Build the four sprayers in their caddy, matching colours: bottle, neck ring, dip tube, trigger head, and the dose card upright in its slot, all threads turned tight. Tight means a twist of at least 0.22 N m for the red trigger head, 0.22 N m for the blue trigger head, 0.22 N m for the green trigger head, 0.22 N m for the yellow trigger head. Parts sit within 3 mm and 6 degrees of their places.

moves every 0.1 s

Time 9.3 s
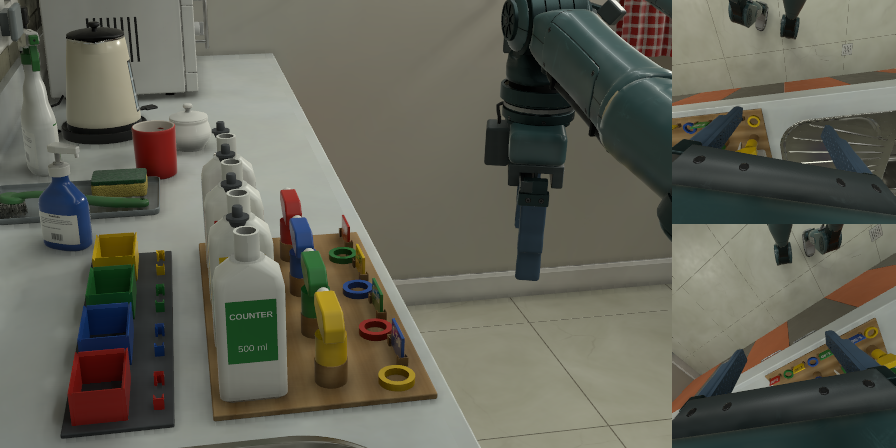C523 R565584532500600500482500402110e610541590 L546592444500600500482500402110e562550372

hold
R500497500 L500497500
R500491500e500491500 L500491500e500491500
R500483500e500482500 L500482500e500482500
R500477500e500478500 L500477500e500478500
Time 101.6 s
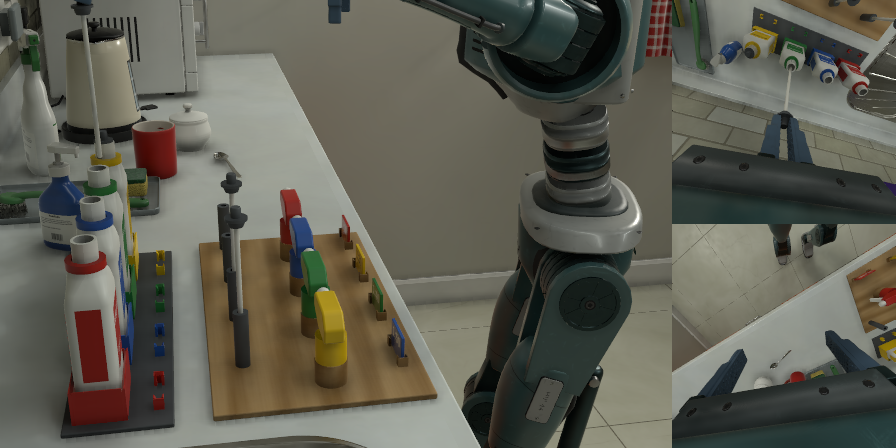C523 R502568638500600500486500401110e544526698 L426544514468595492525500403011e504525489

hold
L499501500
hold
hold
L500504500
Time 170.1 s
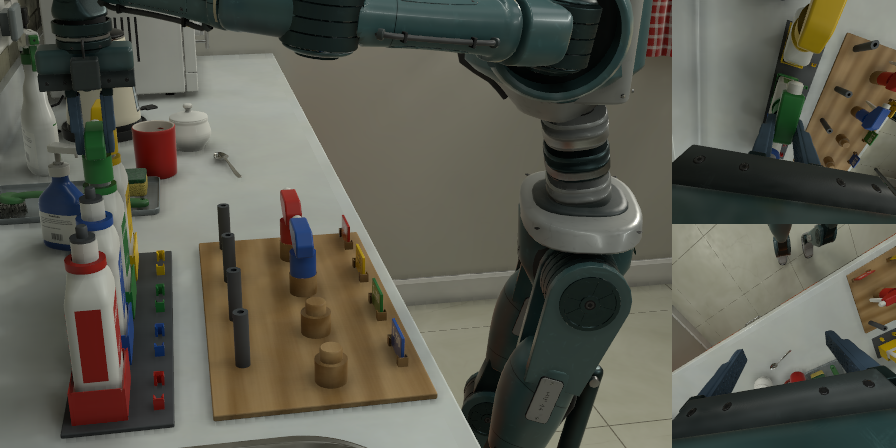C523 R502568638500600500486500401110e544526698 L426590514501600499598499522023e497543492

L499500500500516501500
L500500500500507501505
L500500500500503500500
hold
hold
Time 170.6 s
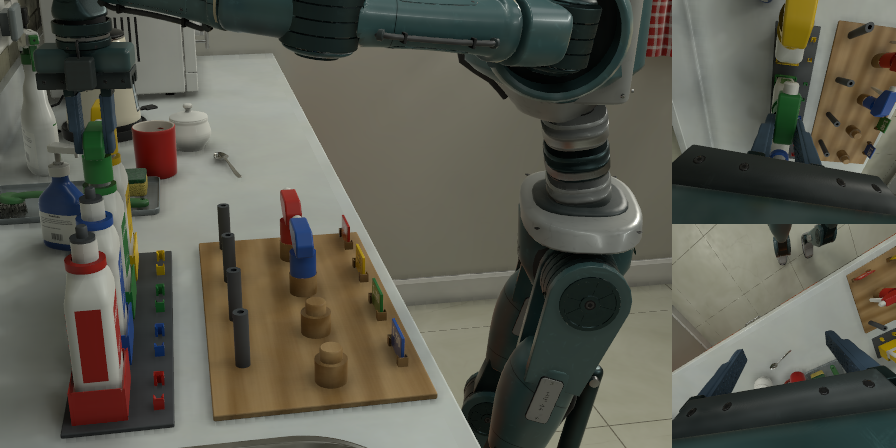C523 R502568638500600500486500401110e544526698 L426590514500600500600500505025e497543492

hold
L500500500500502500519
hold
hold
hold
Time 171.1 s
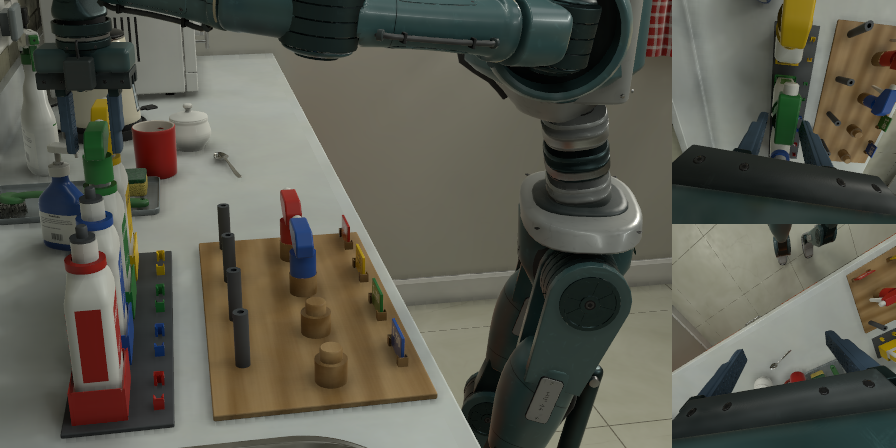C523 R502568638500600500486500401110e544526698 L426590514500600500600500503044e497543492

hold
hold
L500488500
L500476500
L503473500
L507476501
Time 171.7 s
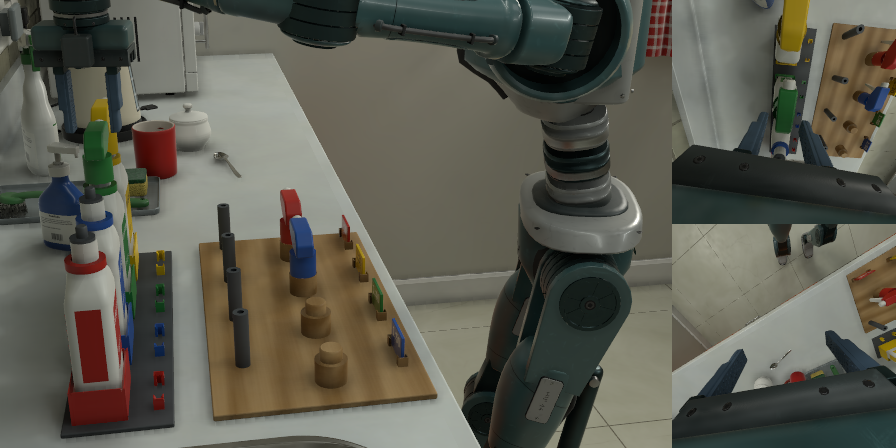C523 R502568638500600500486500401110e544526698 L426582514500600500600500503044e497539493

L518484502
L530492503
L543502505500499500500
L551510507500498500500e525505460
L552520508500497499500e525507465
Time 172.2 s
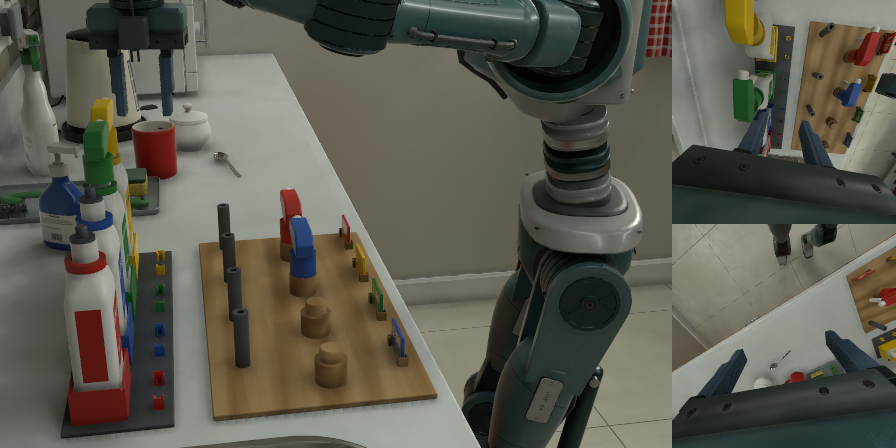C523 R502568638500600500486500401110e544526698 L445580517500600499600500504044e506539477

L549528508500496499500
L546535508500496499500
L544538507501496499500
L544540507501495499500
L541539507500495499500
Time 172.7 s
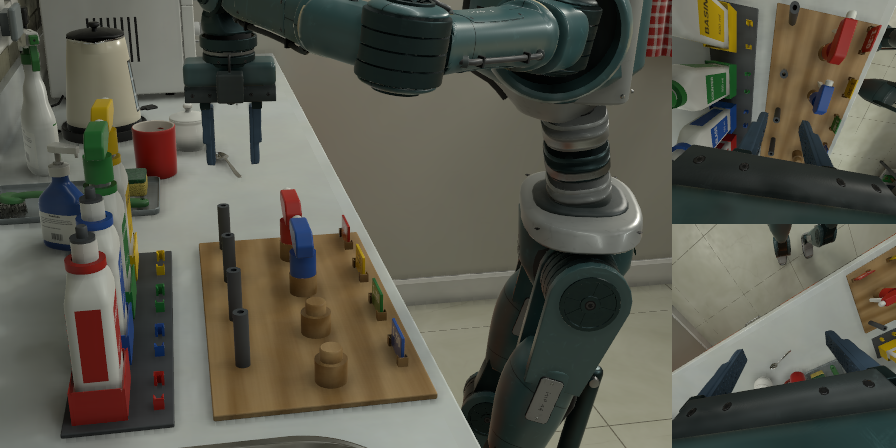C523 R502568638500600500486500401110e544526698 L470598521500600500599500512044e518546464

L541539507500496499500
L539537506
L531529505500499500500
L522520503
L511510502501499499500
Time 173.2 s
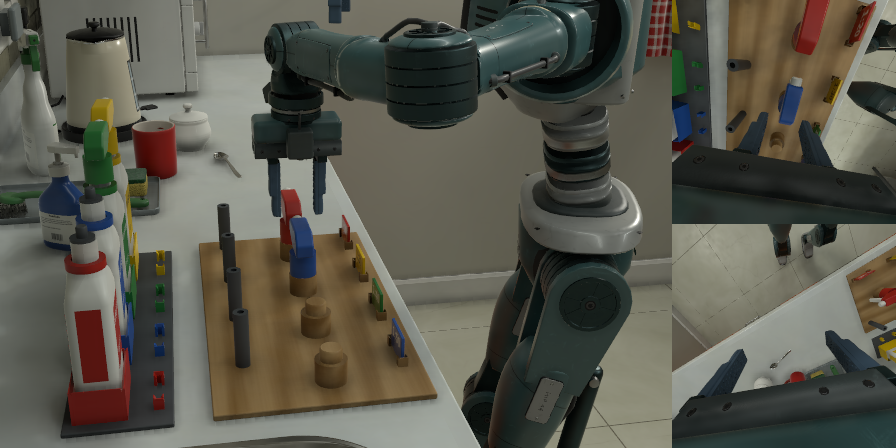C523 R502568638500600500486500401110e544526698 L489615524500600499599500516044e524553459

hold
hold
hold
L499509499499500500500
L499518500e497502501
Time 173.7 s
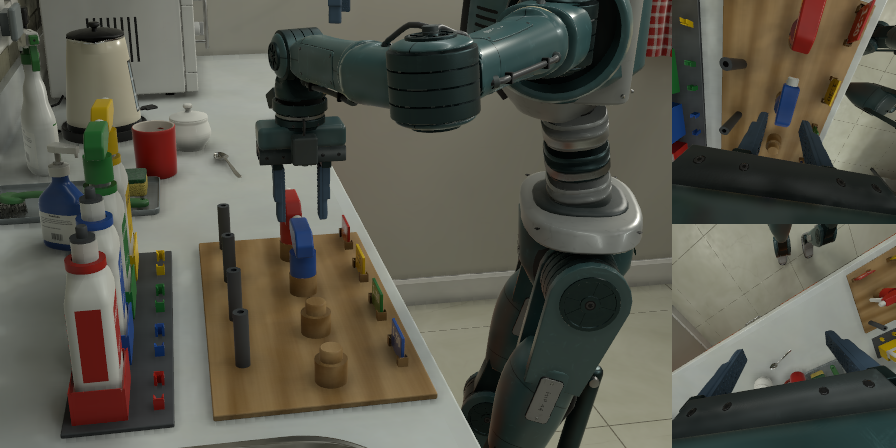C523 R502568638500600500486500401110e544526698 L490617524501600500599499517044e524553459

L500522500e497502502
L500521500
L500516500
L500509500
L500505500
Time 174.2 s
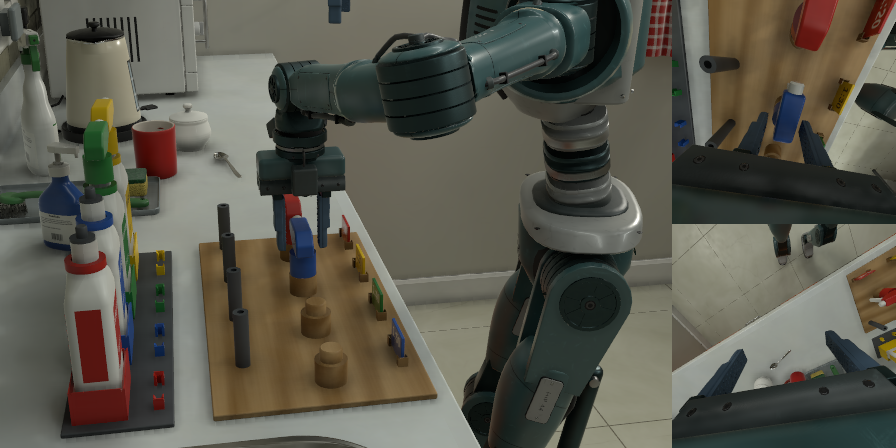C523 R502568638500600500486500401110e544526698 L490627524501600499599499517044e522555460

L500501500
hold
L500500500500500500460
L500500500500500500460
L500500500500500500460
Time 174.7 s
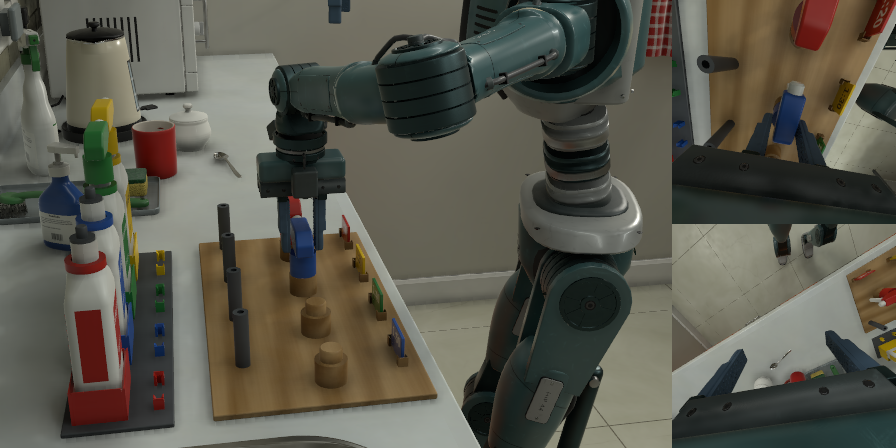C523 R502568638500600500486500401110e544526698 L490627524501600499599499517028e522555460

L500500500500500500467
hold
hold
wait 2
L500489500
L500476500
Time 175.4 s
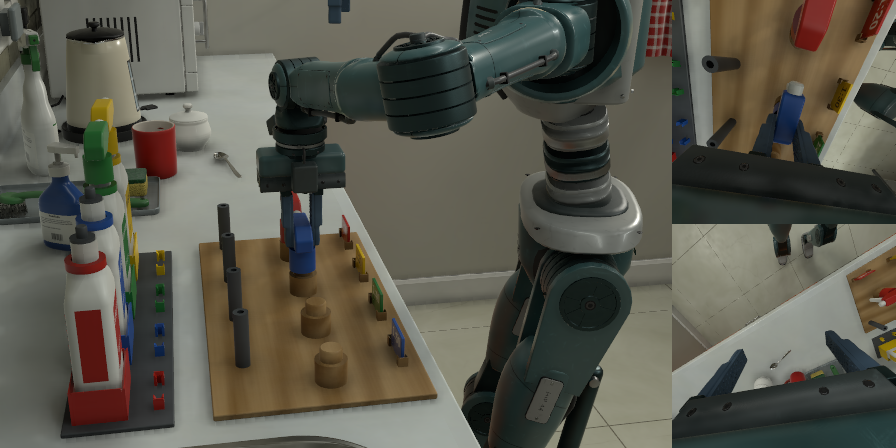C523 R502568638500600500486500401110e544526698 L490624524501600499599499517023e523555460

L499464499
L497457498501499500500
L489453493503497501500
L481455486505496501500
L473462480506495501500
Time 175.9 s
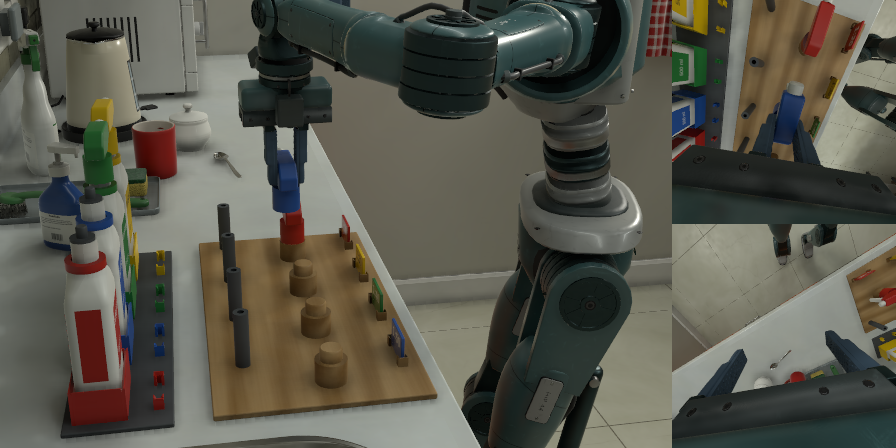C523 R502568638500600500486500401110e544526698 L483600520499600505598500522023e527549457

L467468476507495501500
L462475473507494502500
L460480470507493503500
L459481468508493503500e501494500
L460482469508493503500
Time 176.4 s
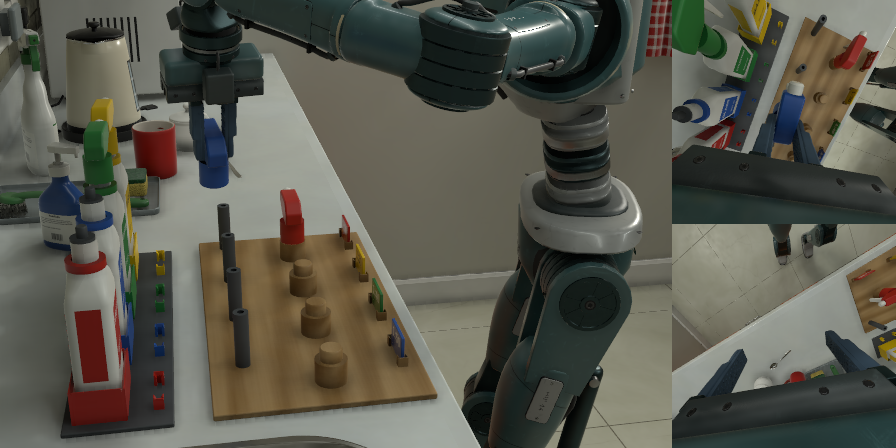C523 R502568638500600500486500401110e544526698 L462587504494598519594499534023e529547456

L459482469507494503500
L459483469506494503500
L460486470505495503500
L464490473503496503500
L473498479502497502500
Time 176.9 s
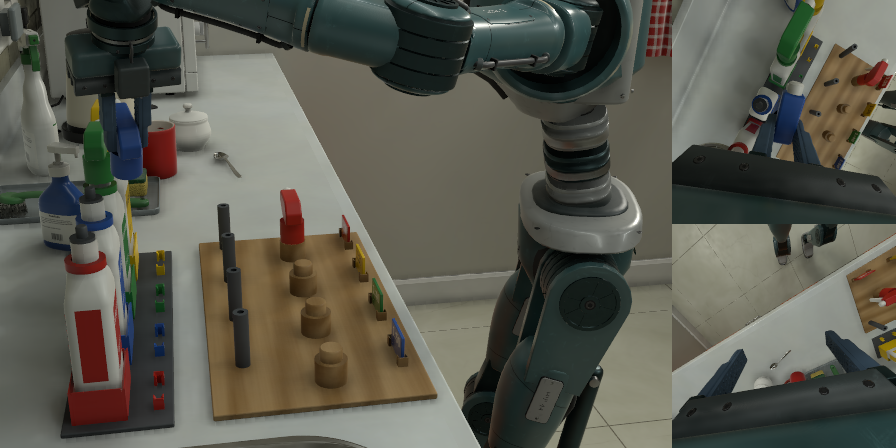C523 R502568638500600500486500401110e544526698 L441580487488595529591499542023e521544461

L483505488501498501500
L492505495500499501500
hold
hold
L494501497
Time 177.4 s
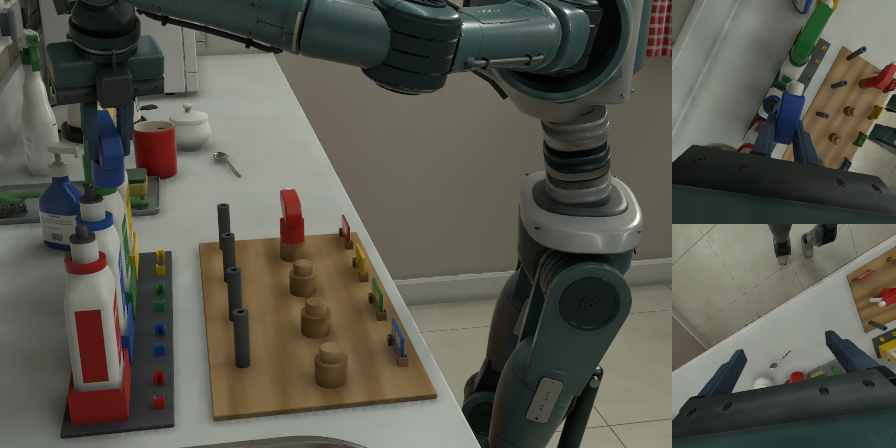C523 R502568638500600500486500401110e544526698 L438581485486595529590500544023e518545463

L488504495
L489508496
L492511497
L496510498
L499508500499500501500
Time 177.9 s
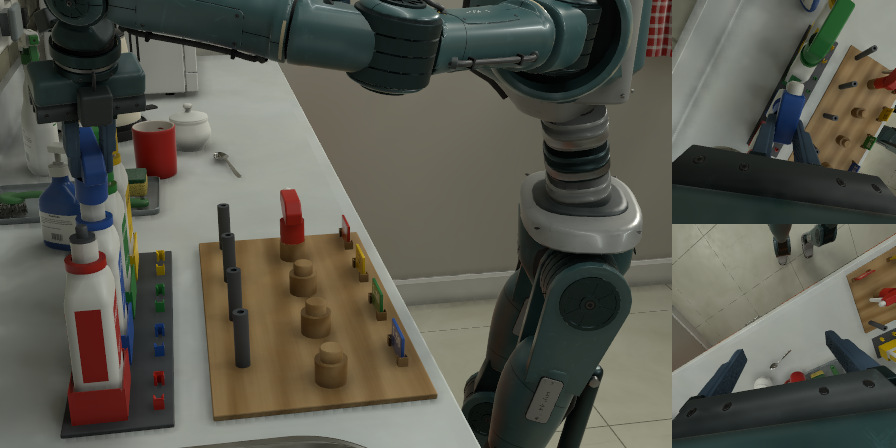C523 R502568638500600500486500401110e544526698 L433586483486595529590500543023e514546467

L499504503
L498501505498500499500
L497500506491500495500
L497501506484500492500
L497503506481500491500
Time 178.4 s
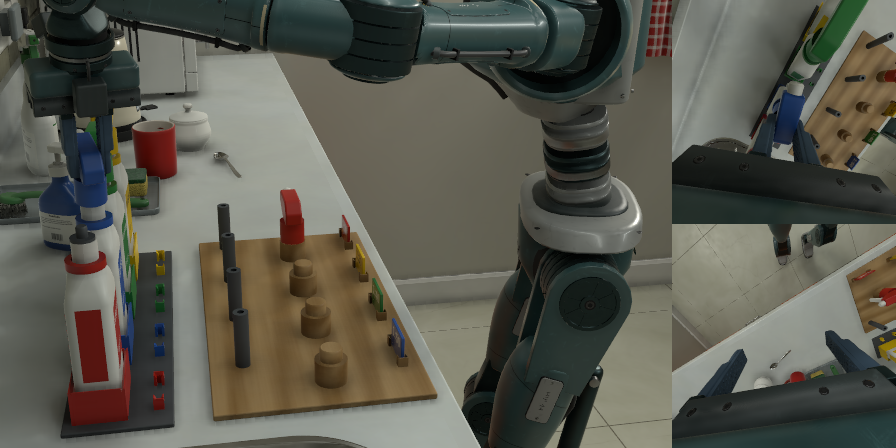C523 R502568638500600500486500401110e544526698 L432587485494599512590500543023e510544471

L498504505482500491500
L499502502489499495500
hold
L500500500500500500500
hold
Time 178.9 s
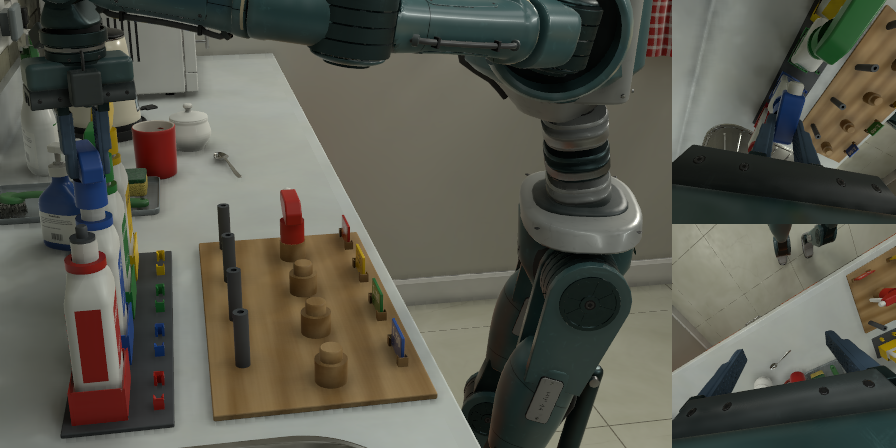C523 R502568638500600500486500401110e544526698 L431588486501600498590500544023e505542478

hold
L500502500
L500504499500503500500
L500503499500520500500
L500501500500538500500
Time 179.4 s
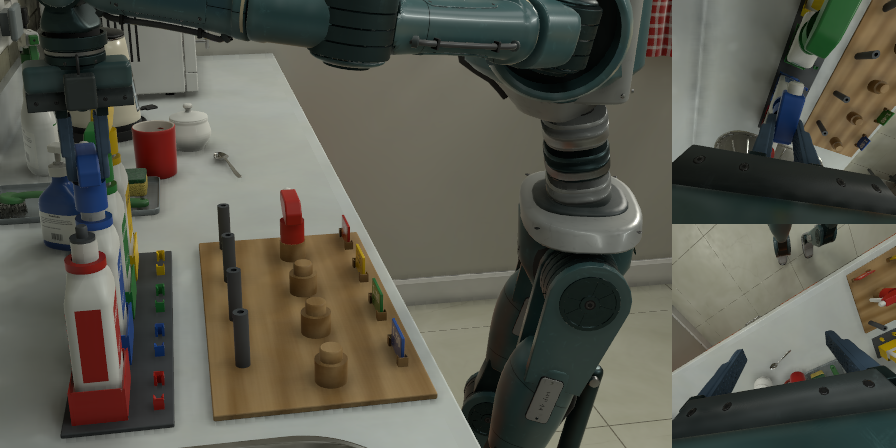C523 R502568638500600500486500401110e544526698 L431589486500600498597500523023e505542478

L500501500500545500500
L500500500500547500500
L500500500500548500500
L500500500500547500500
L500500500500547500500
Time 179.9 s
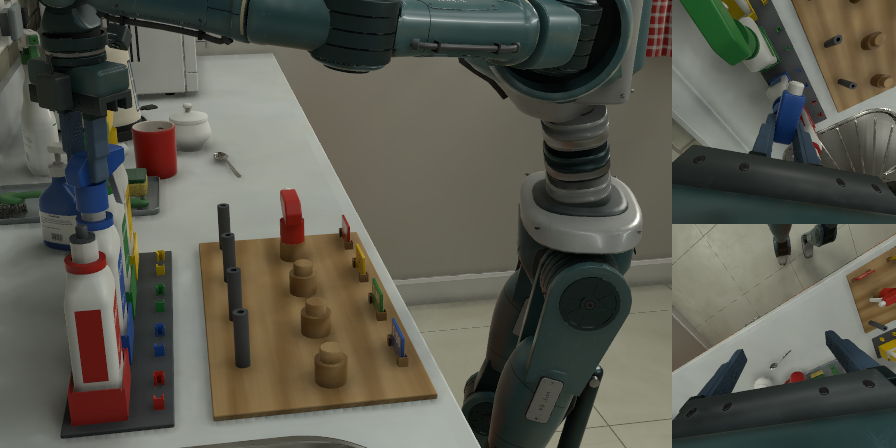C523 R502568638500600500486500401110e544526698 L431589486500600499579499438023e505543478

L500500501499546500500e500498500
L500500501499547500500
L500500500500545500500
L500500500500535500500
L500500500500524500527
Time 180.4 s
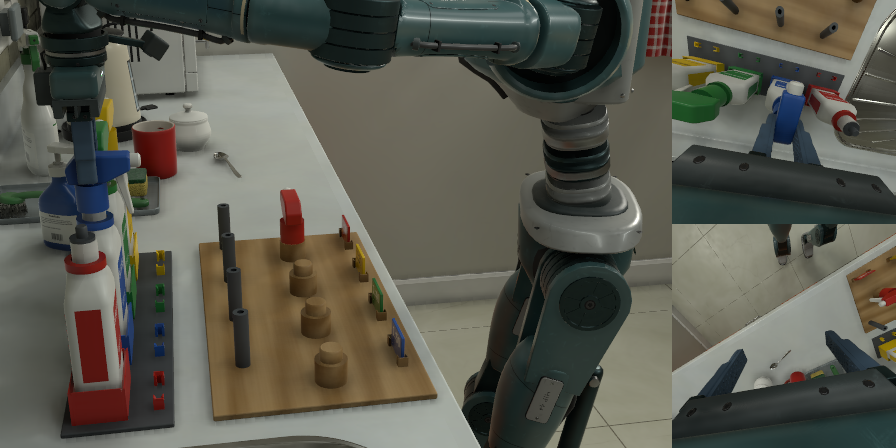C523 R502568638500600500486500401110e544526698 L431589486500600499512499401023e505543478

L500500500500513500500
hold
hold
L500500500500500500500
hold
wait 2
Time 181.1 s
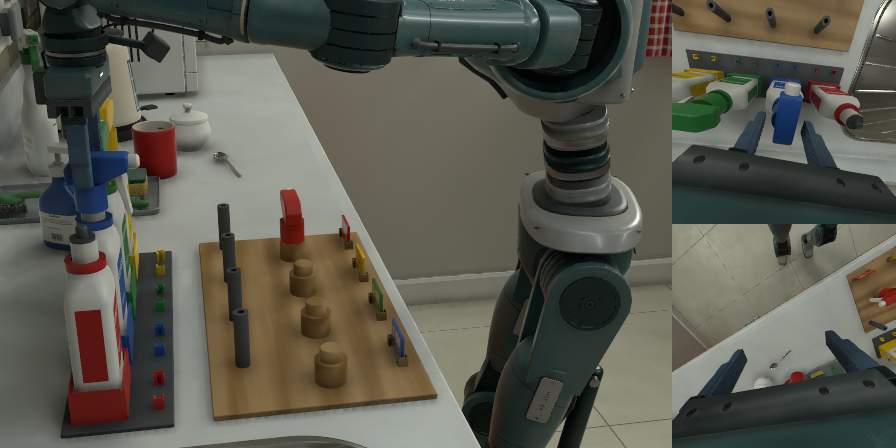C523 R502568638500600500486500401110e544526698 L432589486500600499505499400050e505543478

L500489500500493500500
L500479500500484500500
L500479500500467500500
L500486500500451500500
L500493500500445500500
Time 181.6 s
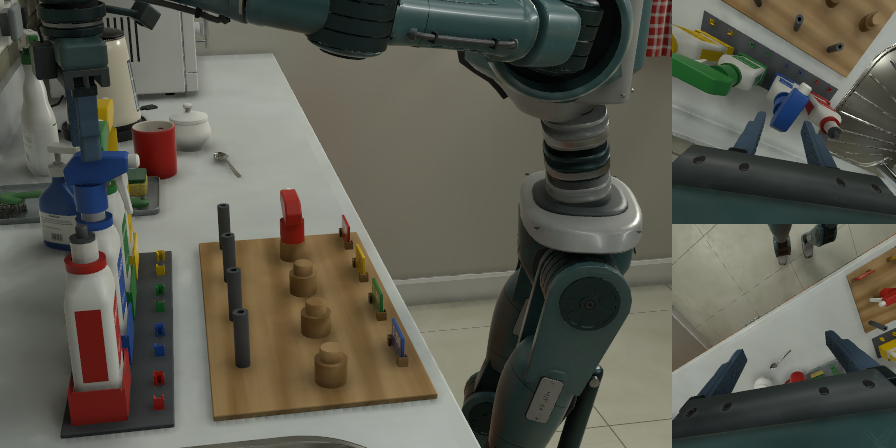C523 R502568638500600500486500401110e544526698 L431581486500600498551499414050e505540479

L500498500500443500500
L500500500500443500500e501496501
L500501500500443500500
L500500500500443500500
L500500500500444500500
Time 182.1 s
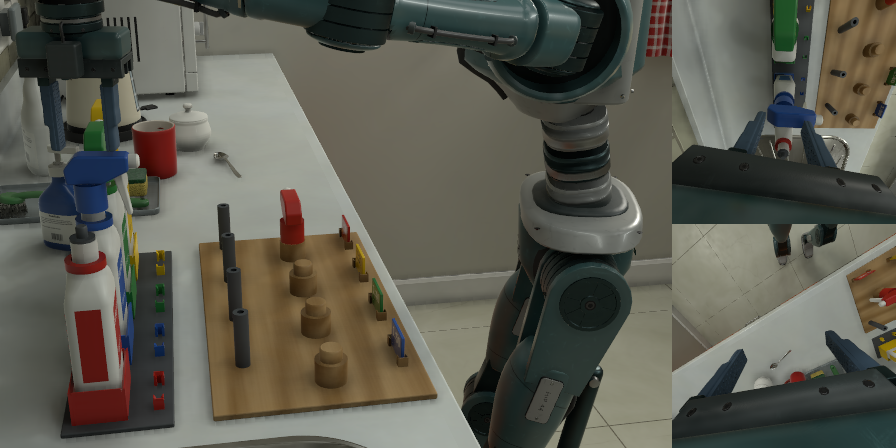C523 R502568638500600500486500401110e544526698 L431580486501600498600499506050e504538480

L500500500500444501500
L500501500500444501500
L500501499501443500500
L500500500501443500500
L500500500500444500500
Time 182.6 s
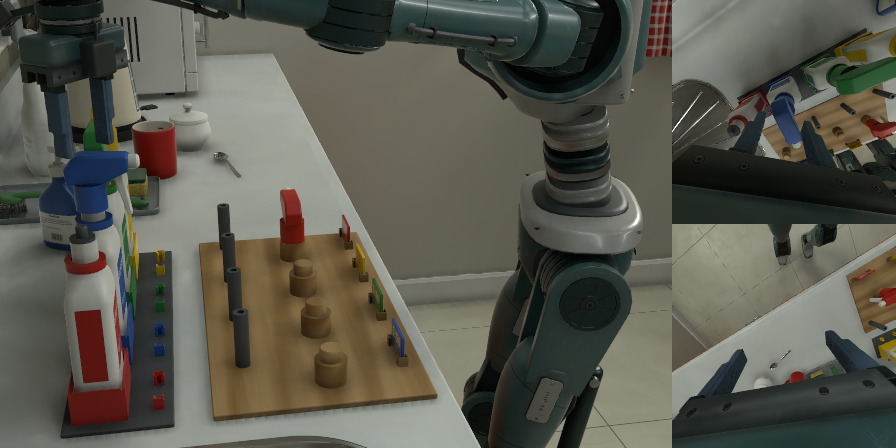C523 R502568638500600500486500401110e544526698 L431580486501600499541501591050e504539480

L500500500500443500500
L500500500500443500500
L500500500500443500500
L500500500500442500500
L500499500500442500500e501497500
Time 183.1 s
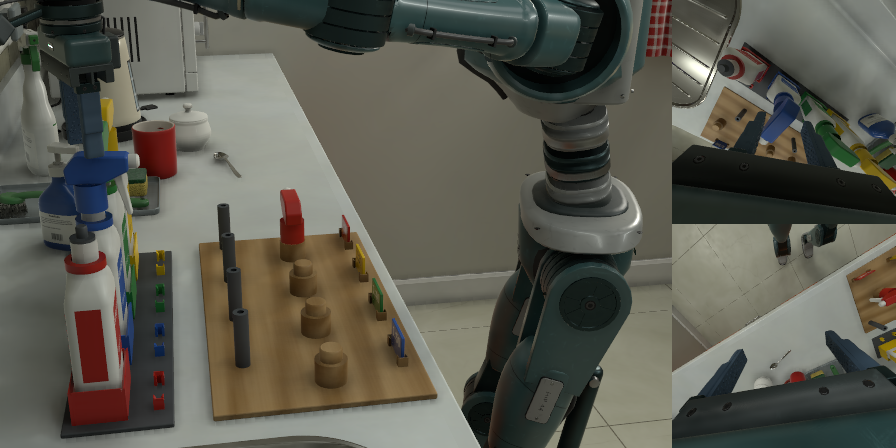C523 R502568638500600500486500401110e544526698 L431580486501600499438501579050e504539480

L500499500500443500500
L500500500500443500500
L500501500500443500500
L500500500500443500500
L500500500500443500500
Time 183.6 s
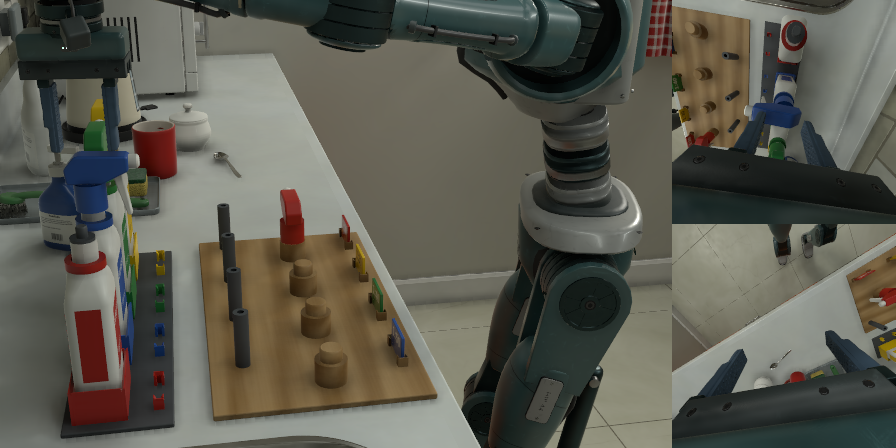C523 R502568638500600500486500401110e544526698 L431580486501600499402500481050e505538480

L500500500500443500500
L500500500500443500500
L500501500500448500500
L500509500500468500500e502499498
L500518500500489500500e502504496
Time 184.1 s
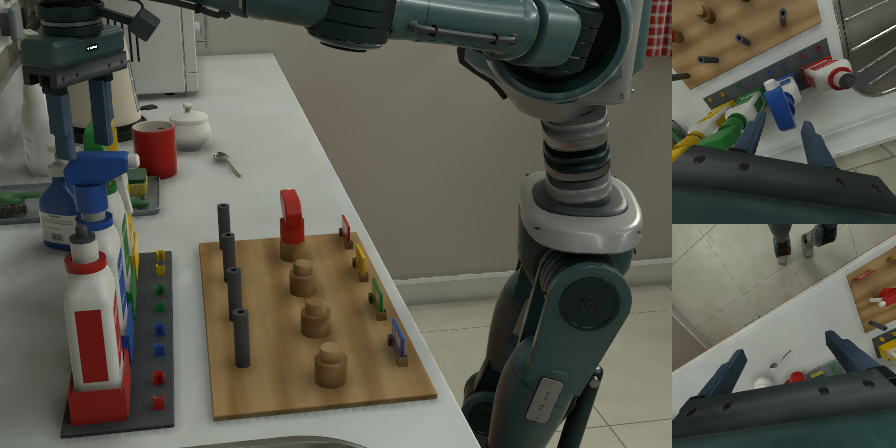C523 R502568638500600500486500401110e544526698 L431582486500600499456499410050e505538480

L500519500
L500517500500500500460
L500509500500500500460
L500503500500500500460
L500500500500500500461
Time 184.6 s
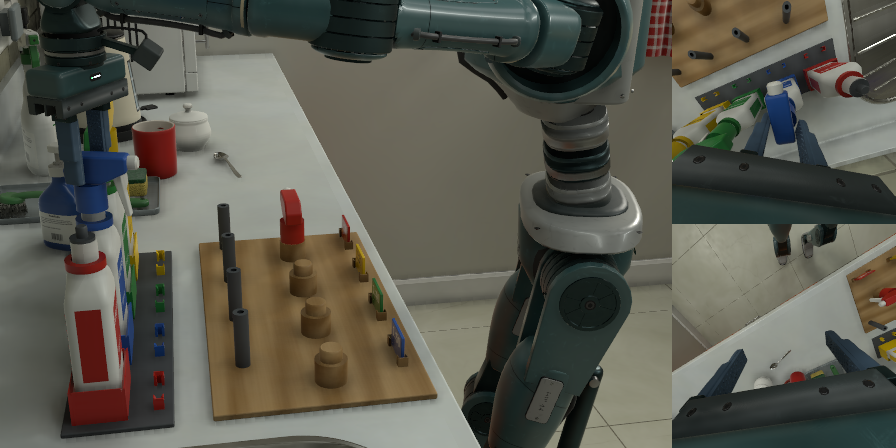C523 R502568638500600500486500401110e544526698 L431589486500600499458499409031e505541478

hold
hold
hold
hold
L500500500500524500500
L500500500500548500500
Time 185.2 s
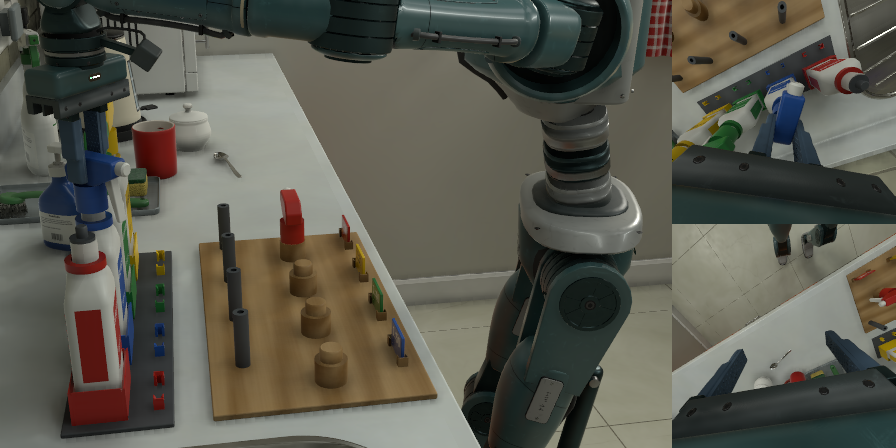C523 R502568638500600500486500401110e544526698 L431589486501600499445499417023e505541478

L500500500500556500500
L500500500500556500500
L500500500500557500500
L500500500500556500500
L500500500500556500500
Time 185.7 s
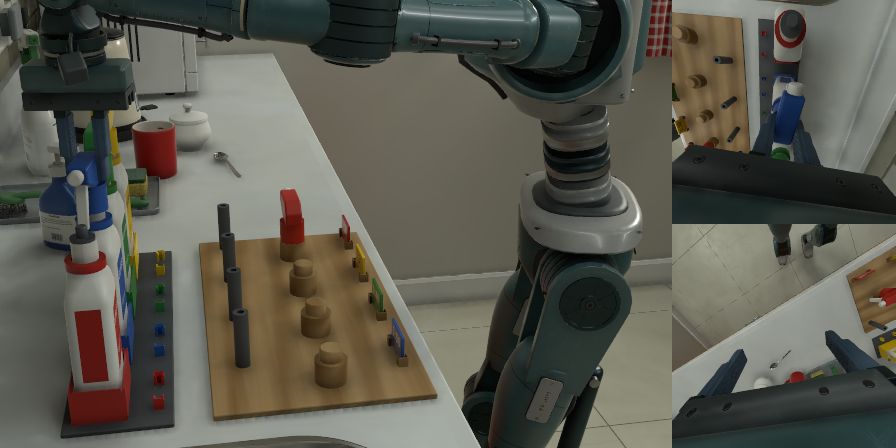C523 R502568638500600500486500401110e544526698 L431589486501600499400501510023e505542478

L500500500500556500500
L500500500500556500500
L500500500500557500500
L500500500500557500500
L500500500500556500500e501498500
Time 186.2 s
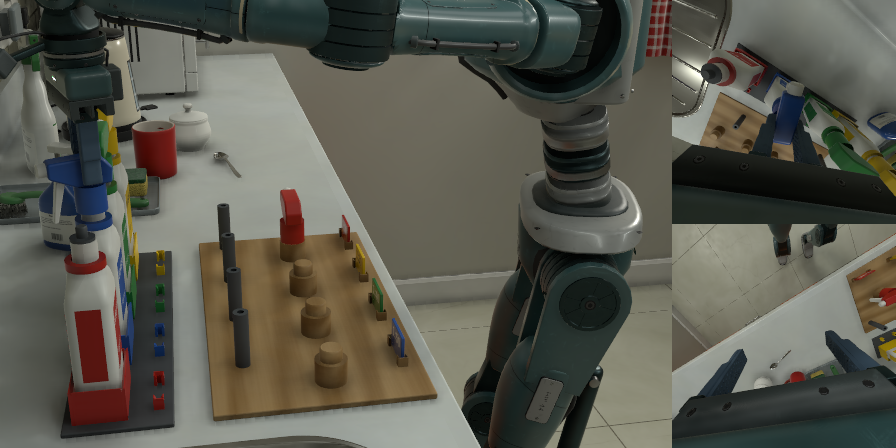C523 R502568638500600500486500401110e544526698 L431589486501600499462501593023e505543478

L500500500500556500500
L500500500500557500500
L500501500500557500500
L500500500500556500500
L500500500500556500500
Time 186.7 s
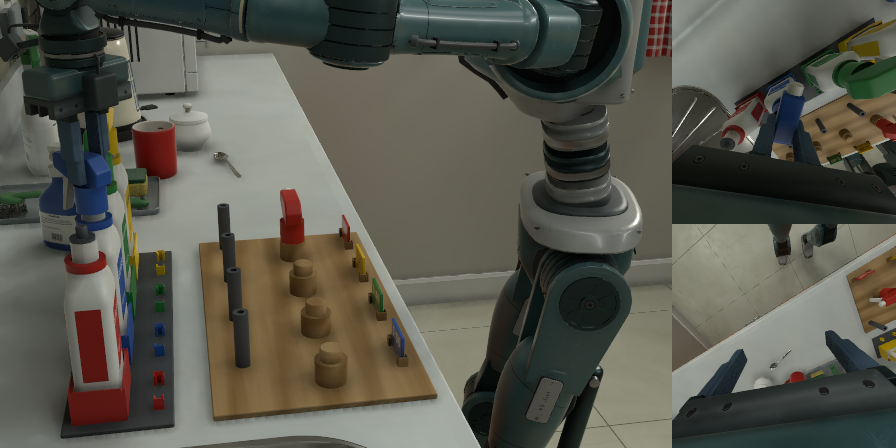C523 R502568638500600500486500401110e544526698 L431589486501600498564500577023e505542478

L500500500500556500500
L500500500500557500500
L500500500500557500500
L500500500500556500500
L500500500500556500500
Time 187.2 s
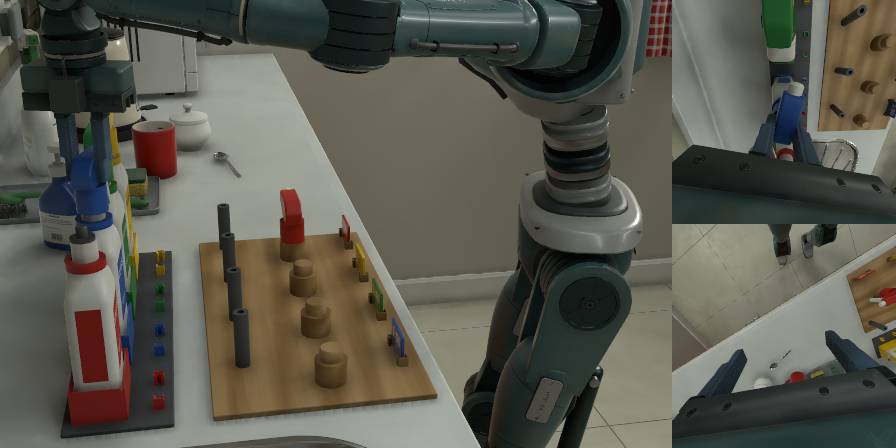C523 R502568638500600500486500401110e544526698 L431589486501600498598499479023e505543478

L500500500500556500500e502497499
L500500501500556500500
L500500501500556500500
L500501500500555500500
L500500500500541500500
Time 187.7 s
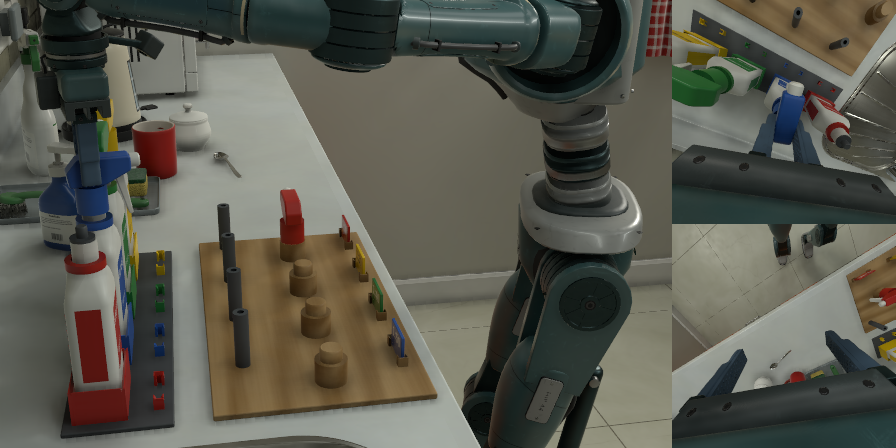C523 R502568638500600500486500401110e544526698 L432590486500600499529499404023e505543478

L500500500500526500527
L499500500500513500500
hold
hold
hold
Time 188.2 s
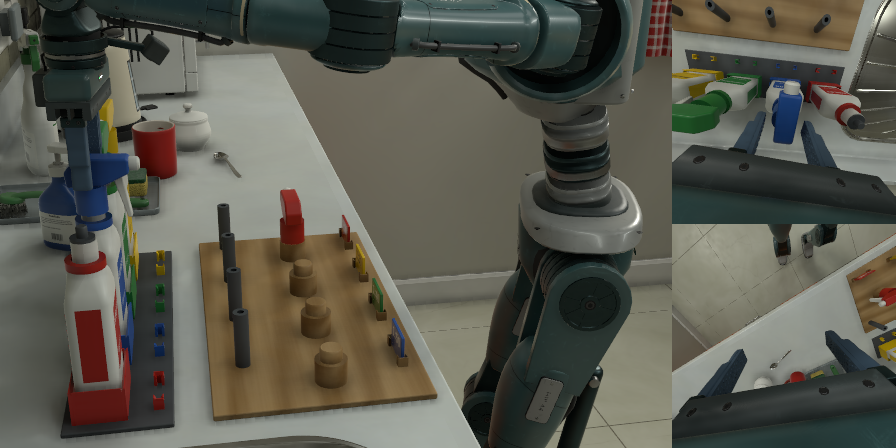C523 R502568638500600500486500401110e544526698 L431590486500600499504499400050e505543478

hold
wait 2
L501489500500493500500
L501479500500484500500
L500479500500467500500
L500486500500451500500
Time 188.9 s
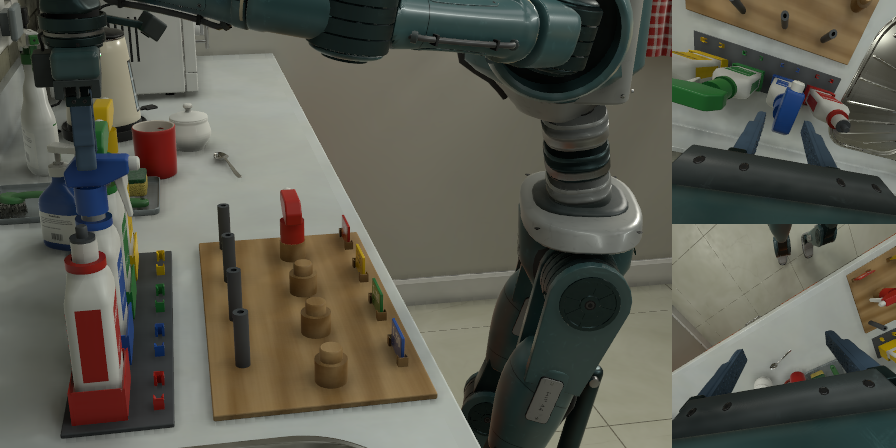C523 R502568638500600500486500401110e544526698 L432583486500600498532499405050e505540479

L499493500500445500500
L500498500500443500500
L500500501500443500500
L500500500500443500500
L500500500500444501500e501497499
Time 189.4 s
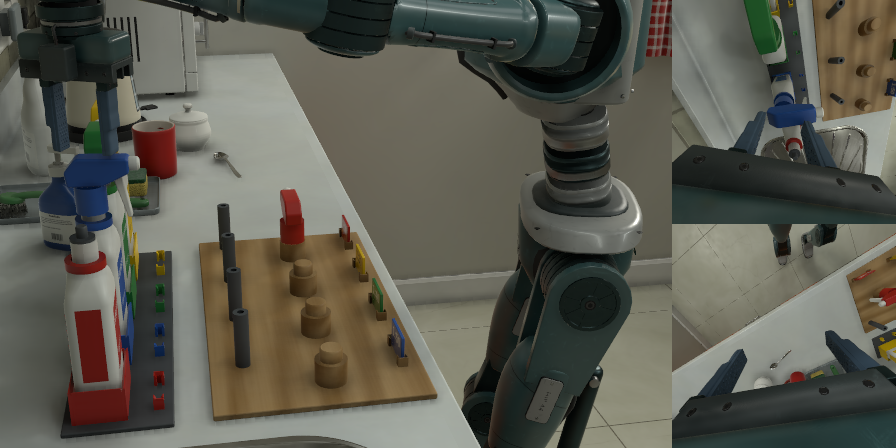C523 R502568638500600500486500401110e544526698 L431581486501600498599499484050e504539480

L500501500500443501500
L500500500501443500500
L500500500501444500500
L500500500500443500500
L500500500500443500500
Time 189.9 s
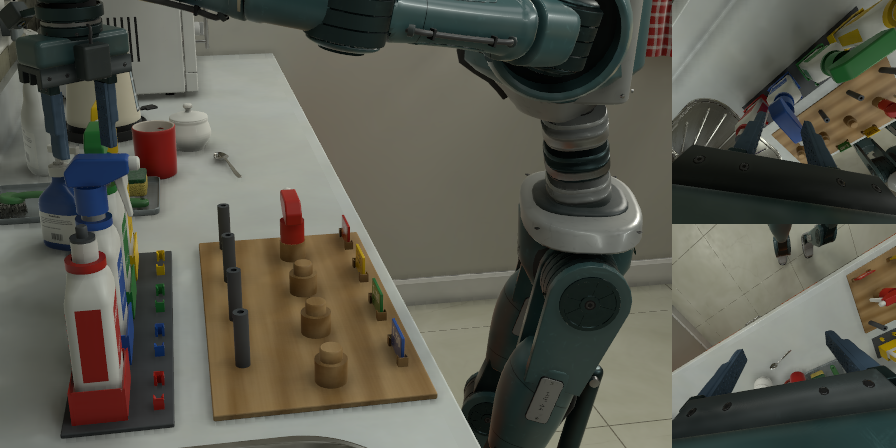C523 R502568638500600500486500401110e544526698 L431581486501600499560501580050e504539480

L500500500500443500500
L500500500500443500500
L500500500500443500500
L500500500500444500500
L500500500500443500500e501496500
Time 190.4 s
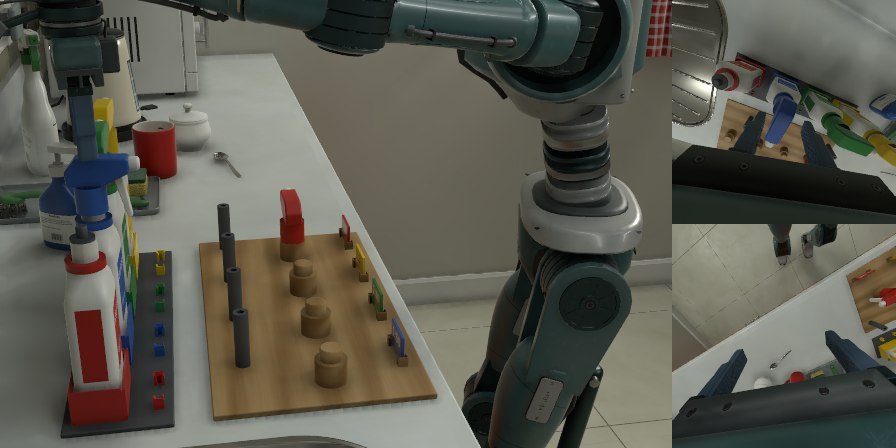C523 R502568638500600500486500401110e544526698 L431581486501600499457501590050e504539480

L500500500500443500500
L500500500500444500500
L500500500500443500500
L500500500500444500500
L500500500500444500500
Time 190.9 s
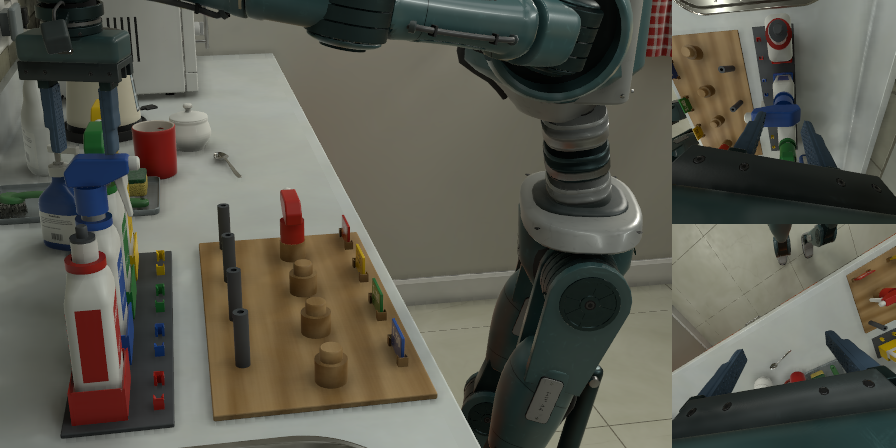C523 R502568638500600500486500401110e544526698 L431581486501600499400501503050e505538480

L500500500500444500500
L500500500500444500500
L500500500500443500500
L500502500500447500500
L500509500500467500500
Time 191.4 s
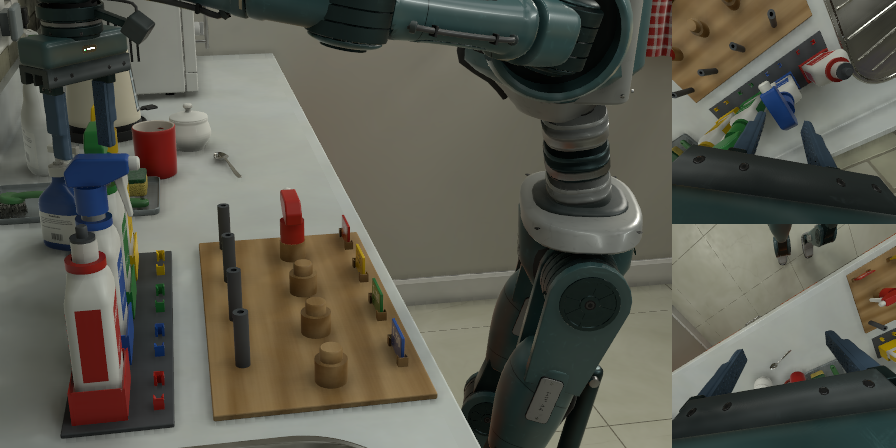C523 R502568638500600500486500401110e544526698 L431581486500600499449499414050e505538480

L500517500500489500500
L500520500
L500516500500500500460
L501509500500500500460
L500503500500500500460
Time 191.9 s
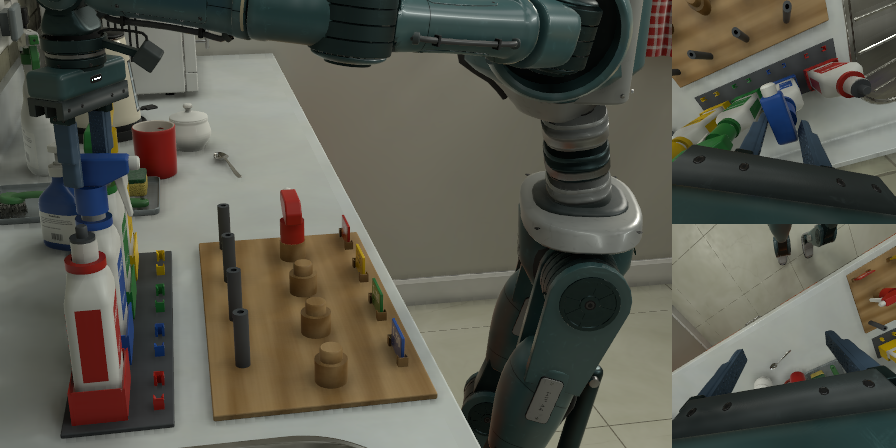C523 R502568638500600500486500401110e544526698 L431589486500600498458499409038e505542478

L500501500500501500490
L500500500500501500490
L500500500500500500490
L500500500500500500473
hold
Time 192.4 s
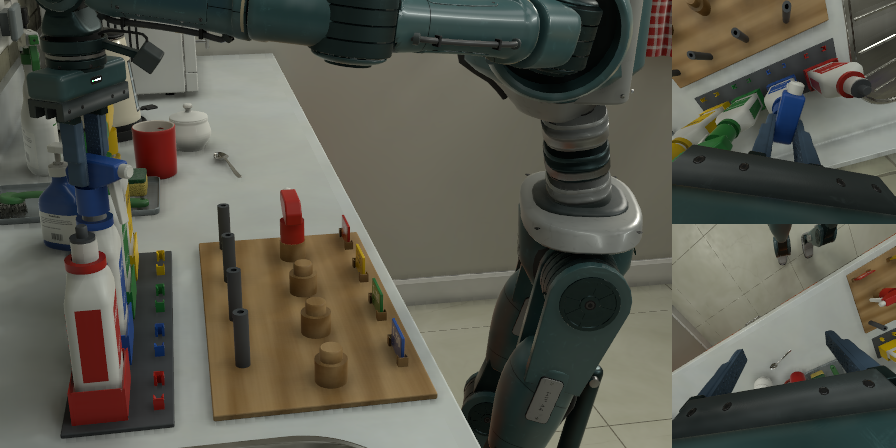C523 R502568638500600500486500401110e544526698 L432590486501600499458499409023e505542478

hold
hold
L500500500500522500505
L500500500500544500500
L500500500500551500500
L500500500500551500500e501497500
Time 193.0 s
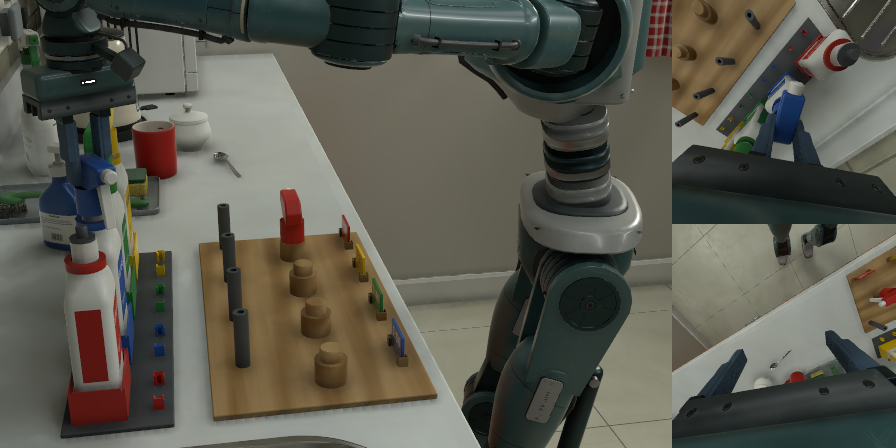C523 R502568638500600500486500401110e544526698 L431590486500600499417500444023e505542478

L500500500500551500500
L500500500500552500500
L500500500499551500500
L500500500500551500500
L500500500500552500500
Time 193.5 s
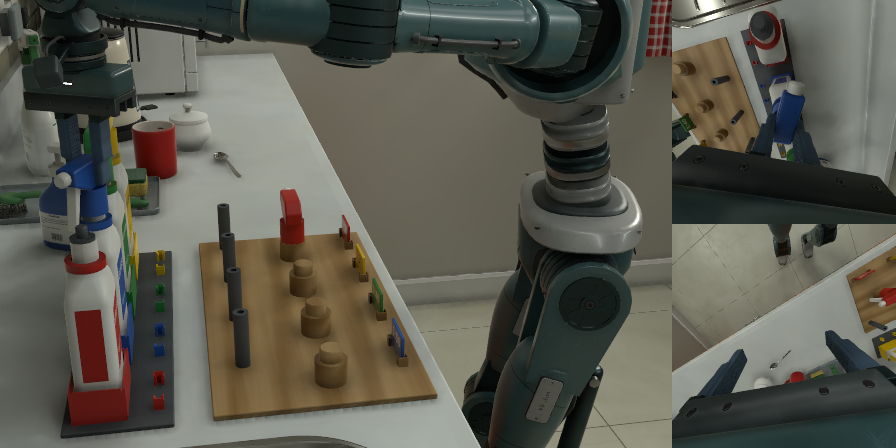C523 R502568638500600500486500401110e544526698 L432590486501600499407501538023e505542478

L500500500500552500500
L500500500500552500500
L500500500500552500500
L500500500500552500500
L500500500500551500500
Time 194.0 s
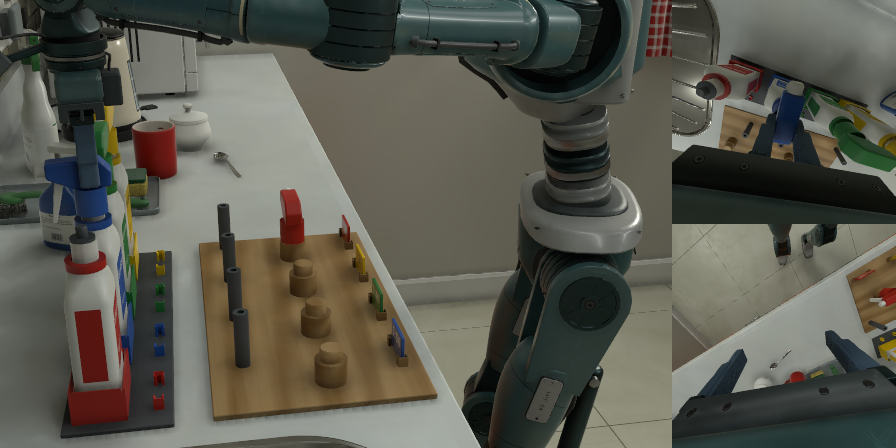C523 R502568638500600500486500401110e544526698 L432590486501600499482502598023e505543478

L500500500500551500500
L500500500500551500500
L500500500500551500500
L499500500500551500500
L499500500500544500500
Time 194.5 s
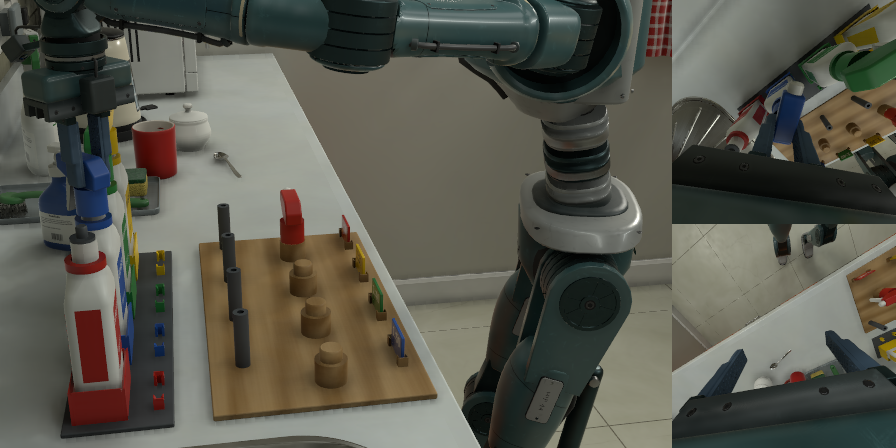C523 R502568638500600500486500401110e544526698 L431590486501600498572500570023e505543478

L500500500500535500500e502498499
L500500500500531501500
L500500500500529500500
L499500500500528500500
L500500500500525500500
